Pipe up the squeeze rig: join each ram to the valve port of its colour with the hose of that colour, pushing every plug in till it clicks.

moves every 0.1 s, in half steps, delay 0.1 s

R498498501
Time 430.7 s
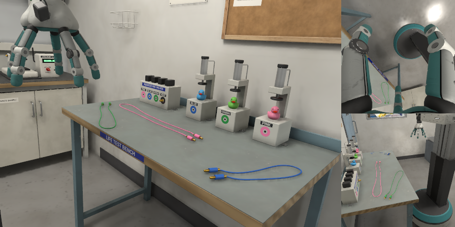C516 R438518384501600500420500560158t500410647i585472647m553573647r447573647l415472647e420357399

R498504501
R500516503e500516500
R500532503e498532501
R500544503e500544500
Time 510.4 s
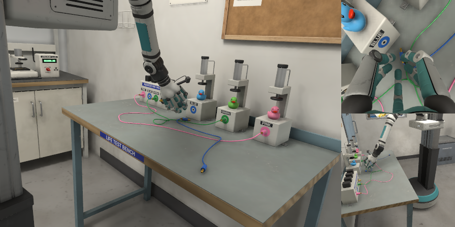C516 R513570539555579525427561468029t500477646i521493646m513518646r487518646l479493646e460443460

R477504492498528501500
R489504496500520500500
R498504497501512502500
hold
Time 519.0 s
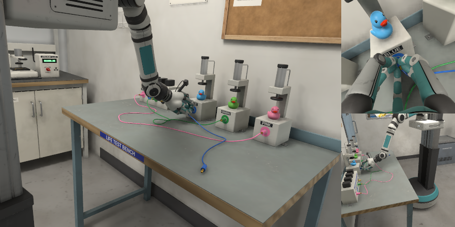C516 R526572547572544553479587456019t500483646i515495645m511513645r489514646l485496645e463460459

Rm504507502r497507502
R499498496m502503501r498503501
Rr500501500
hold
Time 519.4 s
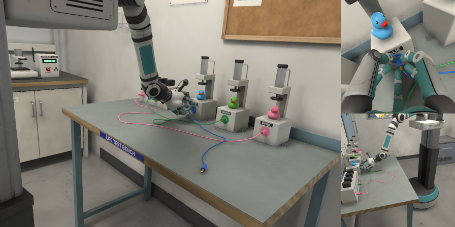C516 R526572547572544553479587456031t500477646i521493646m514519647r486519647l478493646e463460459

hold
R498498497
hold
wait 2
R494494492
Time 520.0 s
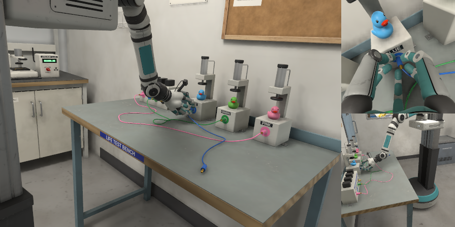C516 R525572547572544553479587456031t500477646i521493646m514519647r487519647l478493646e463460459

R486490485
R480480480495500506500
R477468475490502513500
R473454470491506522500
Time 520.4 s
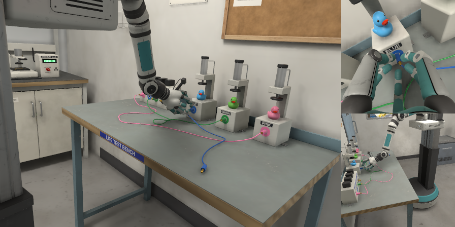C516 R521567543570551551474584452031t500477646i521493646m514519647r487519647l478493646e462451460

R467450465495512531500
R464446462496514535500
R464446462498514534500
R471454467497514530500
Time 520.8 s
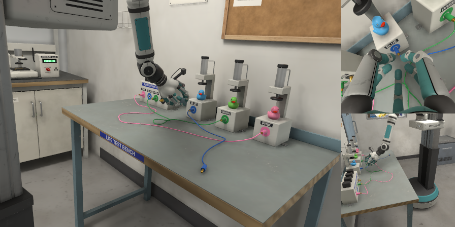C516 R513557535560567543450574455031t500477646i521493646m514519647r487519647l478493646e461429458

R475464473498512524500
R484474482498508517500
R490482487498504511500
R497490492
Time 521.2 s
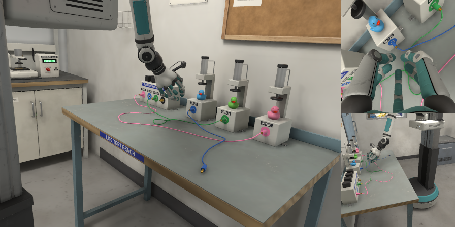C516 R509553532555574540441568456031t500477646i521493646m514519647r487519647l478493646e460420456

hold
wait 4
R502498496
hold
hold
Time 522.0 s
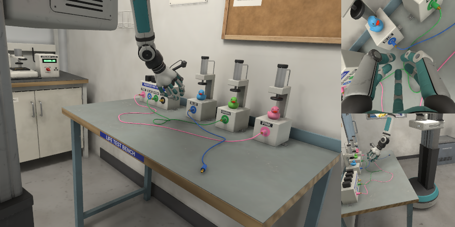C516 R510553532554574540440567456031t500477646i521493646m514519647r487519647l478493646e460419455

hold
B501504500
B502513500
B504525500
B506538500
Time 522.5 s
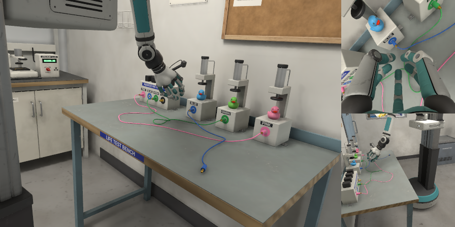C516 R507553535554574540440567456031t500477646i521493646m514519647r487519647l478493646e457419459

B508549500
B510557500
B511561500
B511563500
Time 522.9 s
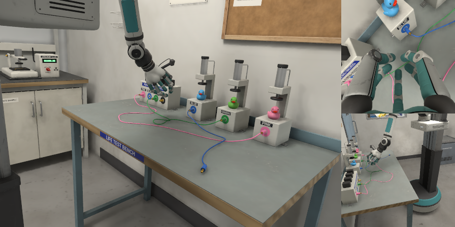C516 R492553550554574540440567456031t500477646i521493646m514519647r487519647l478493646e441419476

B510561500
R502496496 B510557500
B508550500
B507540500
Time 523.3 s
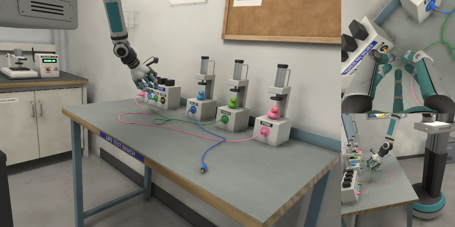C516 R474553569554574540440567456031t500477646i521493646m514519647r487519647l478493646e424419494

B505528500
B503515500
hold
hold
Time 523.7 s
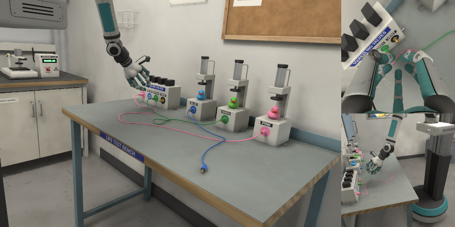C516 R467553577554574539440567456031t500477646i521493646m514519647r487519647l478493646e418419500

hold
hold
hold
hold
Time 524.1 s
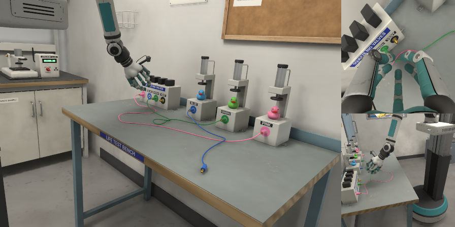C516 R468553577554574540440567456031t500477646i521493646m514519647r487519647l478493646e418419500

hold
hold
R509498478500510500500
R518500457500520500500
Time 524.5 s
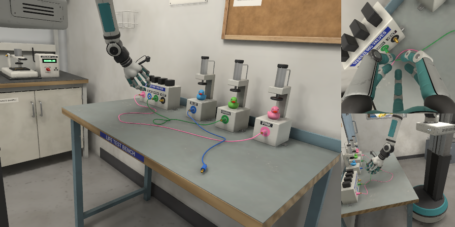C516 R468553576555574539440567457031t500477646i521493646m514519647r487519647l478493646e418419500

R528500437500530500500
R536500424500538503500
R543502411500544503500
R548504400498548501500
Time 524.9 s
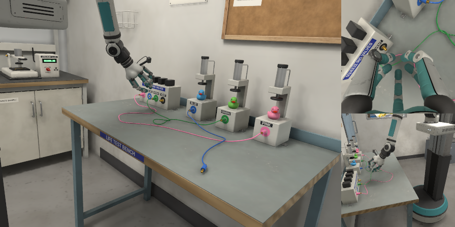C516 R474553563561575525430566472031t500477646i521493646m514519647r487519647l478493646e421417499

R549504399498552501500
R549504399498552501500
R552504399498552501500
R552504399500550500500
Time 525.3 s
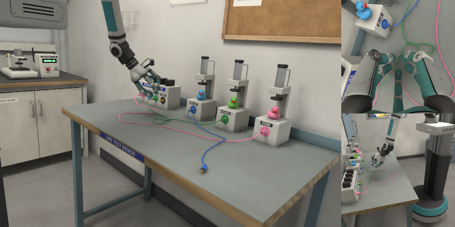C516 R485555540565576501424565499031t500477646i521493646m514519647r487519647l478493646e427417496

R552504399501550502500
R551506397500550503500
R552506399500552503500
R551506400500550500500
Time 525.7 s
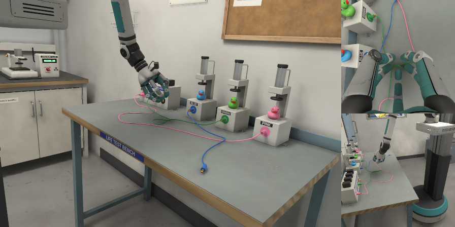C516 R497556516559577475429564531031t500477646i521493646m514519647r487519647l478493646e436417491

R553506401500550500500
R552508399501550502500
R552508399501550502500
R552508399501550502500
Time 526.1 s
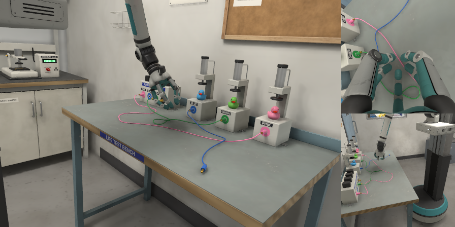C516 R506558497547578458443563552031t500477646i521493646m514519647r487519647l478493646e448420484

R552510399501550502500
R554510398500552500500
R552512399500552500500
R551514397501550502500
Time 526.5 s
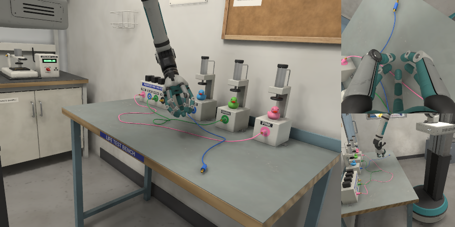C516 R517560475527578444466562570031t500477646i521493646m514519647r487519647l478493646e461426474

R548514397503550500500
R548514397502552499500
R545518397500552500500
R544522398500552500500
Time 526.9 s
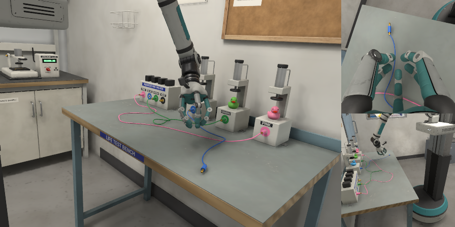C516 R528565450501579439498561579031t500477646i521493646m514519647r487519647l478493646e472434460

R535524407502548499500
R526526421502542499500
R514524442502532499500
R504520462502524499500
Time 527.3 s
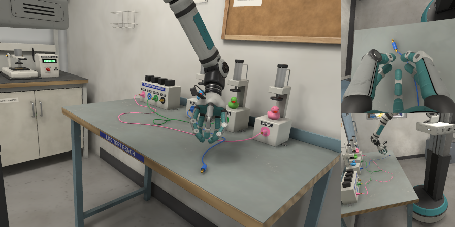C516 R534570433482580443523560576031t500477646i521493646m514519647r487519647l478493646e478447447

R499510481500514500500
R497502492
hold
hold
